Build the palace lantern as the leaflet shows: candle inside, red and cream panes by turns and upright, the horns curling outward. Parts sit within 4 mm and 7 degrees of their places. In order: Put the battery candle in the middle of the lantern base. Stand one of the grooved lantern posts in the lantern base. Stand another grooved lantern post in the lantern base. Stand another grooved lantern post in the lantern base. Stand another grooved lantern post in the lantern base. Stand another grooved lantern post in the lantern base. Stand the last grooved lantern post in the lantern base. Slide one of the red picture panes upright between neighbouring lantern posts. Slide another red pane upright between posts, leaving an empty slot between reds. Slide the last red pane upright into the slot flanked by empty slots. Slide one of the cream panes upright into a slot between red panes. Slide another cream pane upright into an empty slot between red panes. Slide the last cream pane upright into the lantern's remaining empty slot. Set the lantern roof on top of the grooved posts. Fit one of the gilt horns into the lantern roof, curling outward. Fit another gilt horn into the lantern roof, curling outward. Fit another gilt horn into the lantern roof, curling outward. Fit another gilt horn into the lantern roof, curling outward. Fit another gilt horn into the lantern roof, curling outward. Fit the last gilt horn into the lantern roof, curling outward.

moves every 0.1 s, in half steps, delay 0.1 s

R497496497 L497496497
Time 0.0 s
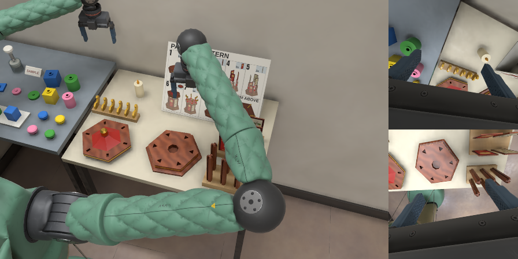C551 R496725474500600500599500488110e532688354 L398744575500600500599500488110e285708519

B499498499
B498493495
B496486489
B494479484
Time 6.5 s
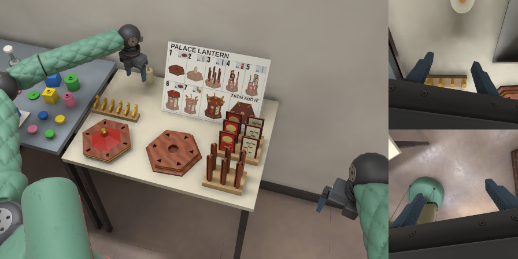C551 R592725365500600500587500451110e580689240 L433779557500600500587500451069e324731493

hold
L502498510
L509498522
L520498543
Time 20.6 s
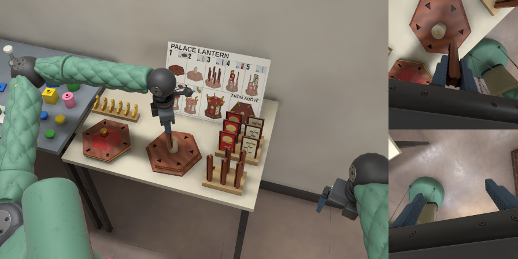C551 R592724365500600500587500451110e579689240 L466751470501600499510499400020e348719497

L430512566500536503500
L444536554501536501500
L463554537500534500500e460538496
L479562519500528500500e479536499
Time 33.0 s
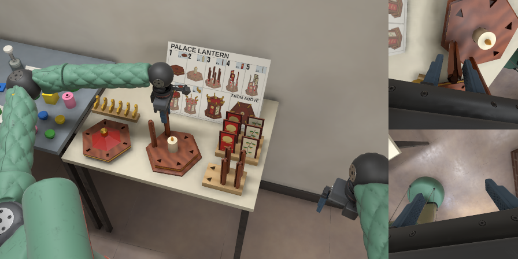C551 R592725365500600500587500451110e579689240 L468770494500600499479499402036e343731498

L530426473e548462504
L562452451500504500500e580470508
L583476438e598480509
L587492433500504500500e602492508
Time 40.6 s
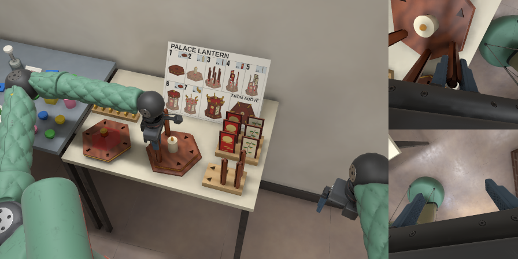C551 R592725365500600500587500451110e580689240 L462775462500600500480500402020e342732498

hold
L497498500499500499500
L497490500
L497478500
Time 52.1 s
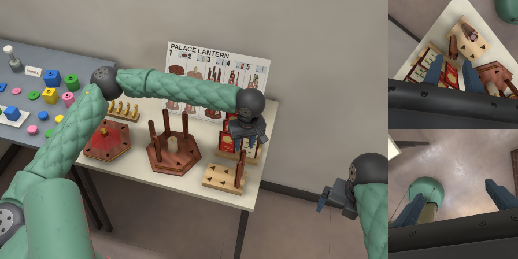C551 R592724365500600500587500451110e579688240 L538757447500600500403500477036e420722489

L497516500500502500500
L497538500
L496564502
L496578502499500499500e504544504
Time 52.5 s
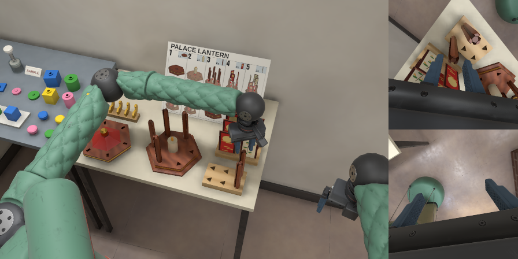C551 R592725365500600500587500451110e579688240 L538765447500600500402500478036e420726489

L497570500
L497546497
L497520497
hold
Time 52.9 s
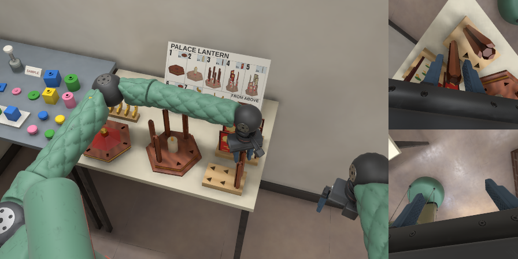C551 R592725365500600500587500451110e579688240 L538776447500600500402500478036e419732490

hold
L499496499500500500464
hold
hold
hold
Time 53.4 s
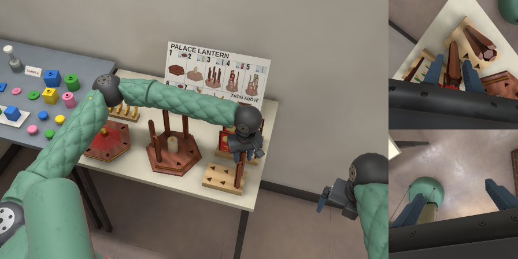C551 R592725365500600500587500451110e579688240 L538776447500600500402500478021e419732490

hold
hold
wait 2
L496484499
L496470499500502500500
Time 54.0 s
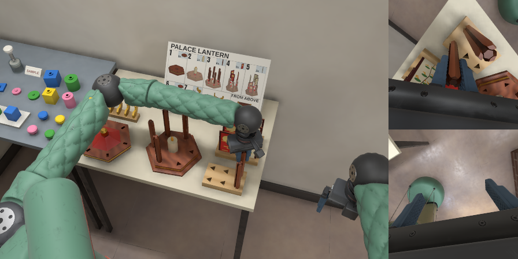C551 R592725365500600500587500451110e579688240 L538774447500600500402500478020e419731490

L494458500501508499500
L489450500501514499500
L465452506500524500500
L438460511500532500500
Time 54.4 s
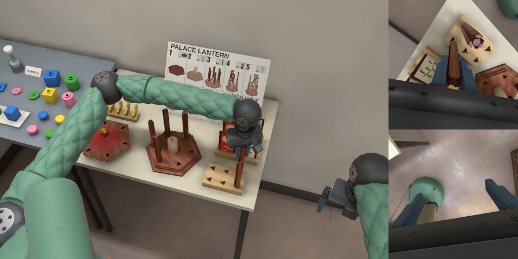C551 R592725365500600500587500451110e579688240 L535766447500600500401500489020e417728491

L419474517500534500500e436498522
L409482519499534501500e426502524
L406486519499534501500e426506521
L404488518500536500500
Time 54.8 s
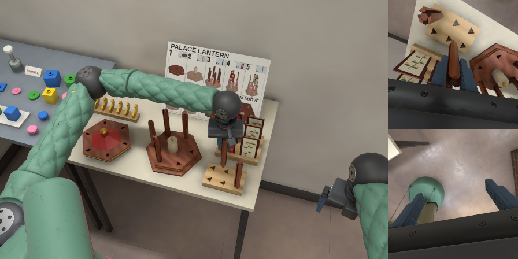C551 R592725365500600500587500451110e579688240 L514762452501600500402501517020e400727496

L407488515500536500500
L409488516499536501500
L407488518499536501500
L406490519501536501500e418508509
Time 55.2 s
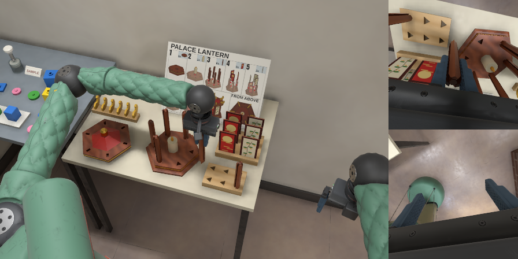C551 R592725365500600500587500451110e579689240 L495760456501600500410501543020e382730500

L407494518500536500500e415508506
L418504514500534500500
L445516509499530501500
L470526505499524501500
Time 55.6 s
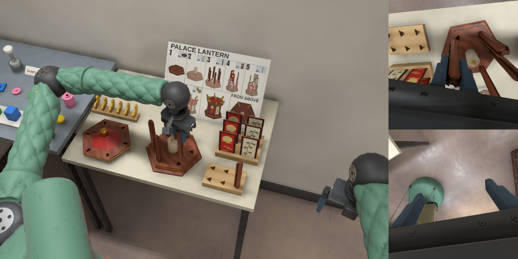C551 R592724365500600500587500451110e580689240 L481762458500600499423501563020e365732501

L489530500500514500500
L496526499
L496512499
L497502500500500500500
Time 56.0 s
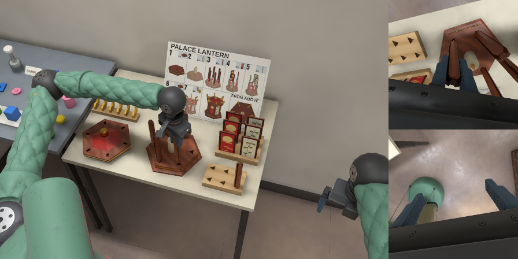C551 R592725365500600500587500451110e580689240 L480767459501600499425501566020e363736501

L497498500
hold
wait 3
L499500499
L499504499
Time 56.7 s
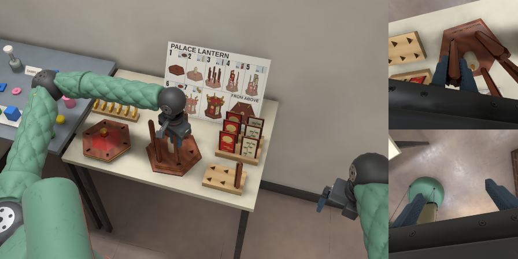C551 R592725365500600500587500451110e580689240 L480767459500600499425501567020e363736501

L500506500
L500506500
L499506499
L496506499
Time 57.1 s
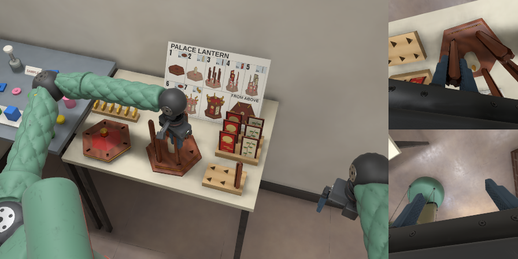C551 R592725365500600500587500451110e580689240 L480770459500600499425501567020e363737501

L496508499
L497508500
L499508499
L499508499
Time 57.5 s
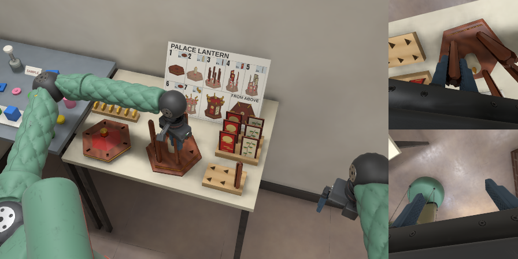C551 R592724365500600500587500451110e580689240 L480772459500600499425501567020e363739501

L499508499
L497508500
L497510500500500500500
L497506500
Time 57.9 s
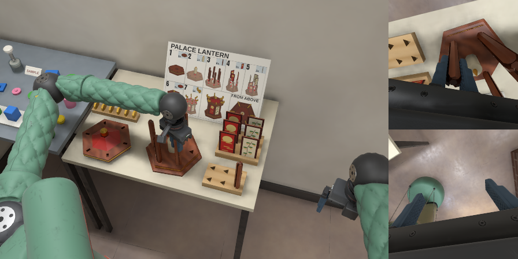C551 R592725365500600500587500451110e580689240 L480774459500600499425501567020e363740501

L499502499
hold
hold
L497498500500500500516
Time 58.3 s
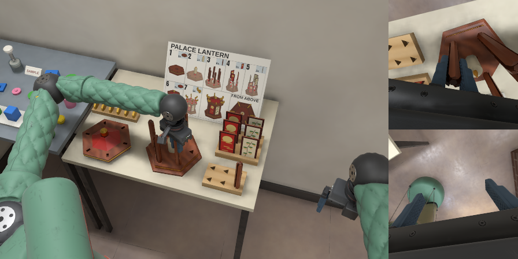C551 R592725365500600500587500451110e580689240 L480775459500600500425500567020e363740501

hold
hold
hold
L497492497
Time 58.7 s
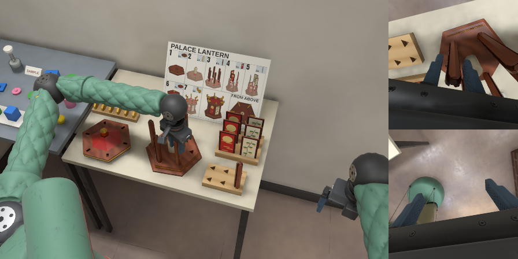C551 R592725365500600500587500451110e580689240 L480775459500600499425500567036e363740501

L497480497
L499458499e508476500
L497434500
L507416496500502500500e521452498
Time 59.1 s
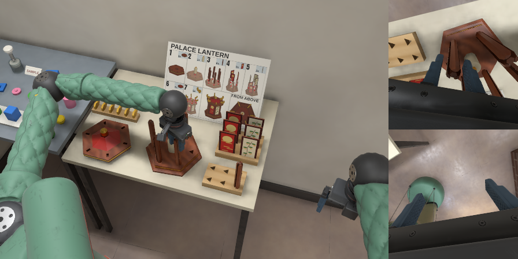C551 R592725365500600500587500451110e579689240 L480765459500600500425500567036e364735501

L525412488500504500500e532422495
L550430476500504500500e561420491
L574456465500504500500e587452491
L586484460500504500500e604484491
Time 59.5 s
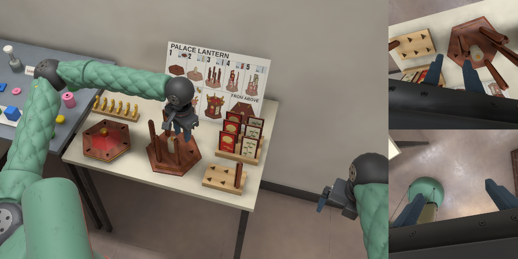C551 R592725364500600500587500451110e579689240 L491753454499600499427500569036e375721499

L590494458501504499500e610496487
L589496457501504499500e608496483
L589496457e607494479
L592496454501504499500e608496475
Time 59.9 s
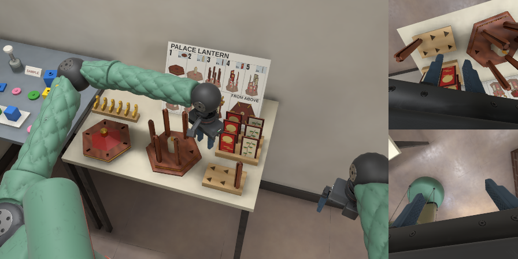C551 R592725365500600500587500451110e579688240 L510752446499600500429500570036e397718496

L592496454e606498471
L588502459499504499500e597502470
L578510463499504499500e589506468
L558518472501504499500
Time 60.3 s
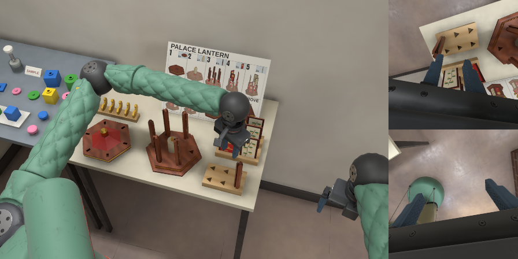C551 R592725365500600500587500451110e579688240 L530753437499600499431500573036e417717489

L531520485
L510516493500502497500
L500506497
hold
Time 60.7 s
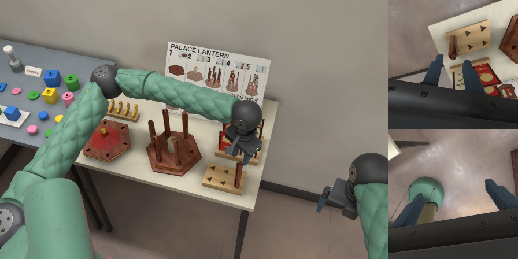C551 R592724365500600500587500451110e579688241 L534757434500600500432500574036e421719488

hold
hold
L497516500
L496538502500498500500
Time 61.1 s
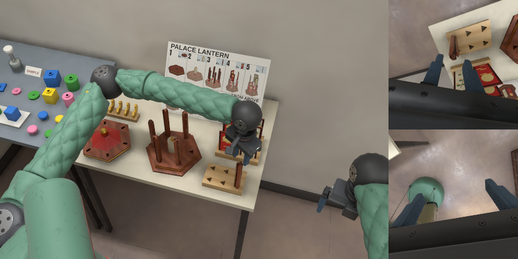C551 R592725365500600500587500451110e579688240 L534760434500600500432500574036e421720488

L496566502e504536504
L497578500
L497566500
L497546497
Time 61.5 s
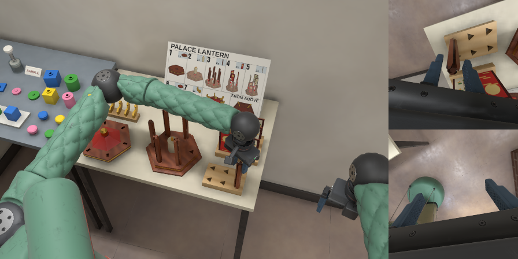C551 R592725365500600500587500451110e579688240 L534773435500600500432500573036e421728489

L497520497
hold
hold
L497496500500500500464
hold
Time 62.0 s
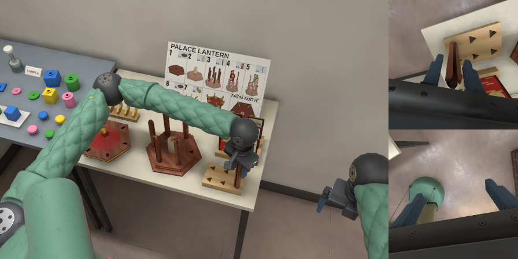C551 R592725365500600500587500451110e579688240 L534776435500600500432500573036e421730490

hold
hold
hold
hold
L499482499
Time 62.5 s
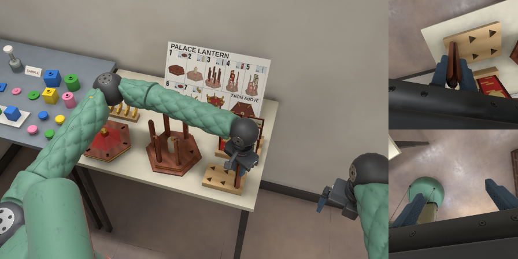C551 R592725365500600500587500451110e579688240 L534776435500600500432500573020e421730490

L497464500
L492440503
L482426513500498500500e489468500
L459432535500496500500e464468510
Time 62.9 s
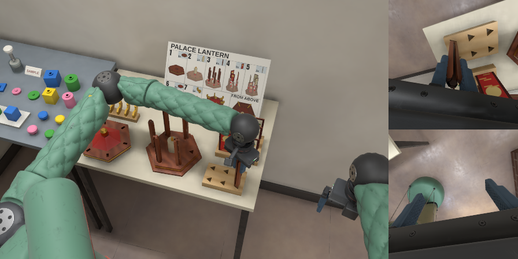C551 R592725365500600500587500451110e579688240 L533768435500600500432500573020e419724490

L433452558500494500500e433484522
L418474571e416502529
L414488578500496500500e408510529
L414494575500496500500e409512525
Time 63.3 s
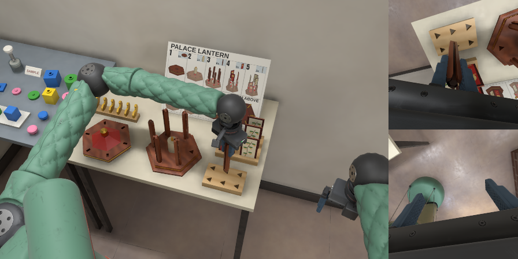C551 R592724365500600500587500451110e579688240 L520759448500600500429500571020e400722495

L415494574500496500500e407512520
L414494575500496500500e409512516
L416500572500496500500e416514512
L429516562501496501500
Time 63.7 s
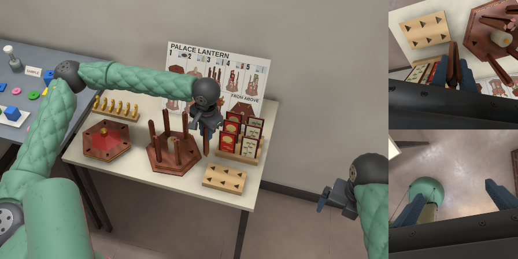C551 R592724365500600500587500451110e579689240 L500759466501600500427501568020e379724499

L444532549501496501500
L470538527
L489532509
L499516499500500500500
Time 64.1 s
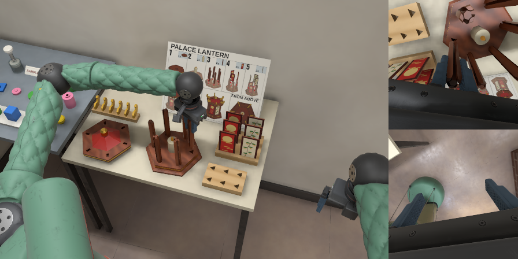C551 R592724365500600500587500451110e579689240 L493766473500600500426500567020e371729500

hold
hold
L496498499
L497502500
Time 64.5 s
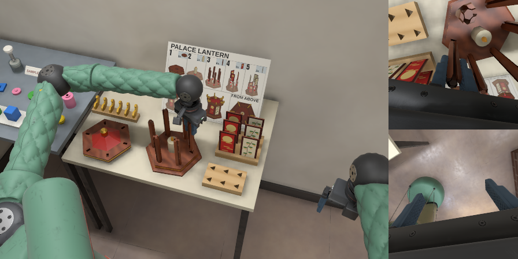C551 R592725365500600500587500451110e579689240 L492767473500600500426500567020e370729500

L497504500500498500500
L499504499
L497504497
L497506497
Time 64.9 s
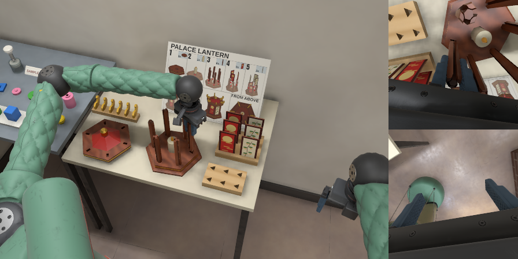C551 R592725365500600500587500451110e579689240 L493769473500600500425500566020e370730500

L497508500
L497510500
L497508500
L499508499
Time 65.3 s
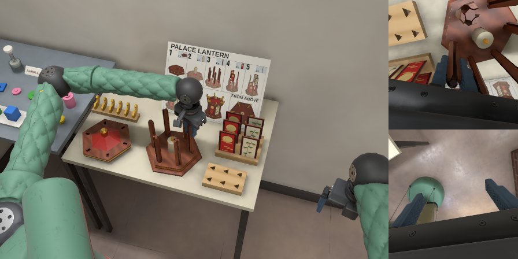C551 R592725365500600500587500451110e579689240 L492771473500600500425500566020e370732500

L499508499
L499508499
L497508500
L496508499
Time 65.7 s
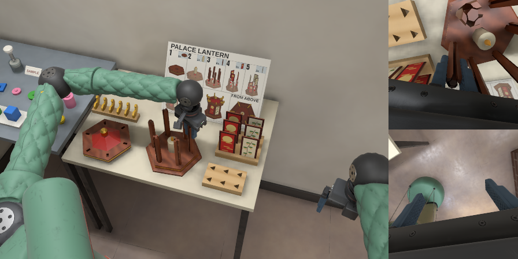C551 R592725365500600500587500451110e579689240 L493774473500600500425500566020e370733501

L496508499e506502500
hold
hold
L499500499500500500516
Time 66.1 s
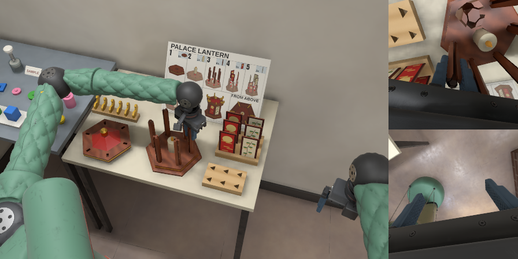C551 R592725365500600500587500451110e579689240 L492775473500600500425500566020e370733501

hold
hold
hold
L497494500
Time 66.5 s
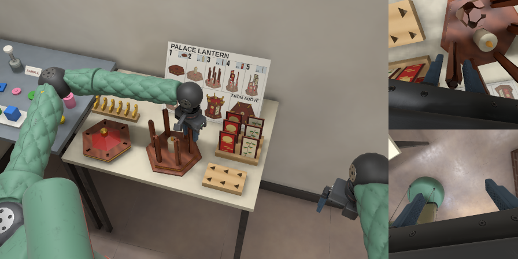C551 R592725365500600500587500451110e579689240 L493775473500600500425500566036e370733501

L496482499
L496466499
L499442499500496500500
L500426500500488500500
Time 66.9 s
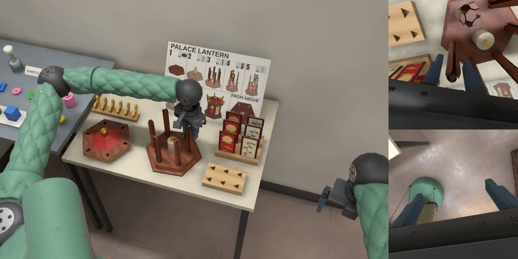C551 R592725365500600500587500451110e579689240 L492769473500600500424500565036e370730500

L507436498500464500500e517466497
L514458499500438500500e523472496
L528472499500428500500e534476496
L541478500500428500500e549478494
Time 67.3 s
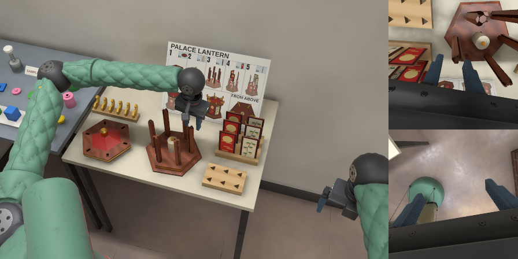C551 R592725365500600500587500451110e579689240 L496759473500600500405500533036e374723499

L559478501500426500500e565478492
L571482500500426500488e576478489
L572488499501428499500
L569490499501426499500
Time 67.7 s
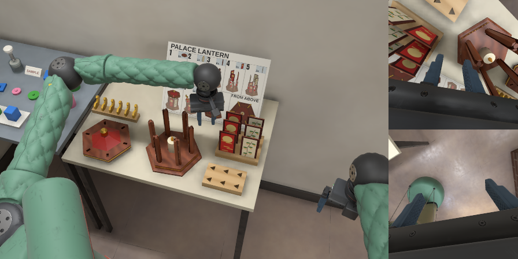C551 R592725365500600500587500451110e579689240 L511756473500600500402500478033e388717497

L559498501501426499500
L554504501501426499500e559492487
L543512501501426499500e549496488
L531518499500428500500e539500490
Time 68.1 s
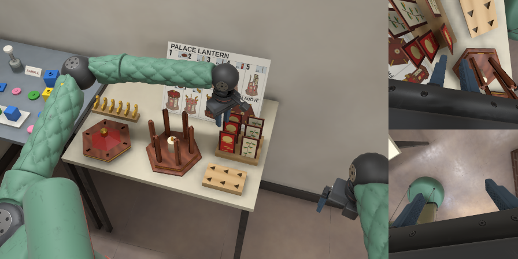C551 R592725365500600500587500451110e579688240 L524758473500600500433500426024e399715495

L521524498499432499500e531504493
L514524499501436499500
L504520501501452499500
L500514500500470500500
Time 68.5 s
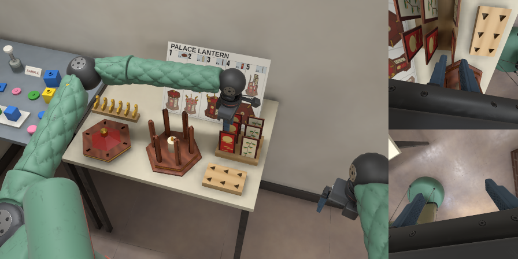C551 R592725365500600500587500451110e579688240 L527762473500600500465500406024e402715494

L497504500500486500500
hold
hold
L497498497
hold
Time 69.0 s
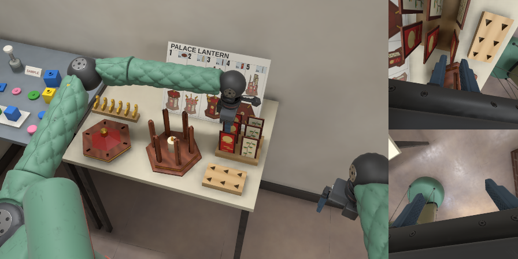C551 R592725365500600500587500451110e579689240 L527763473500600500471500404024e402715494

hold
L496514502499502499500
L497534503
L497562503e510536504
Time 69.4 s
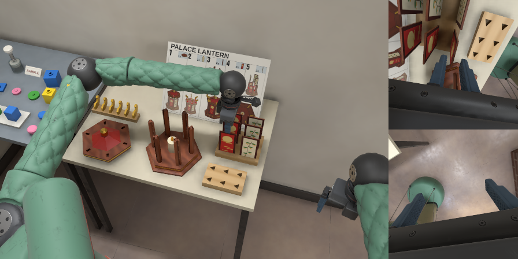C551 R592725365500600500587500451110e579688240 L526766473500600500471500404024e401718494

L497578500e510540504
L497568500
L497544500
L496518499
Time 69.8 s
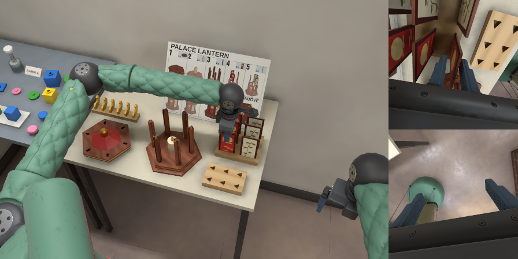C551 R592725365500600500587500451110e579689240 L527780474500600500470500404024e401724495

hold
L499496499
L499496499500500500476
hold
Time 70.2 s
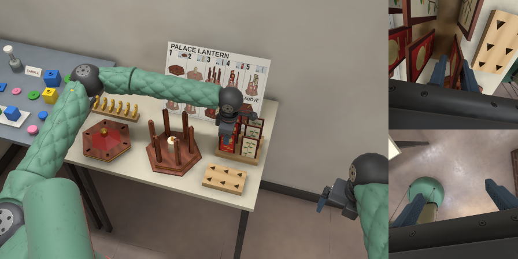C551 R592725365500600500587500451110e579689240 L527782473500600500470500404024e401725496

hold
hold
hold
hold
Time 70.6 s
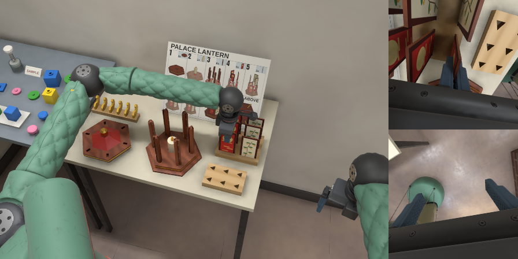C551 R592725365500600500587500451110e579689240 L527782474500600500471500404003e401725496

L497482500
L497464500
L499440499500496500500
L496420499500490500500e507466493
L492400500500480497500e503452491
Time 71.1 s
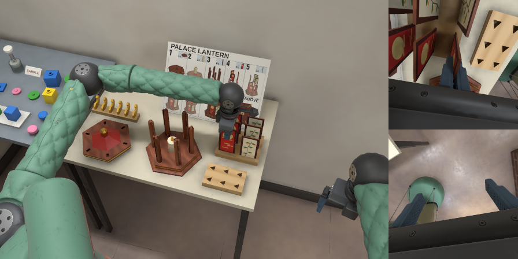C551 R592725365500600500587500451110e579689240 L526771474500600500474500403003e401719495

L486390501500472497500e495448490
L477388504500468497500e490448490
L468390505500464497500e481448491
L452390507500460497500e466448493
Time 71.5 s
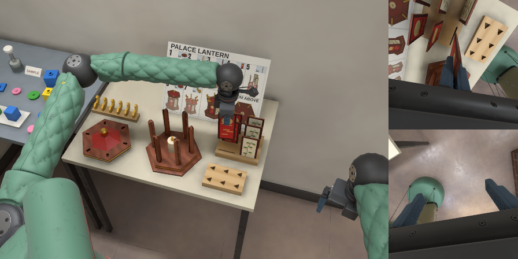C551 R592725365500600500587500451110e579689240 L522748474503600500497500400003e396707493

L437402509500458497500e452454496
L420418516500454497500e432462500
L404434518500454497500e419472502
L393456521500456497500e405484502
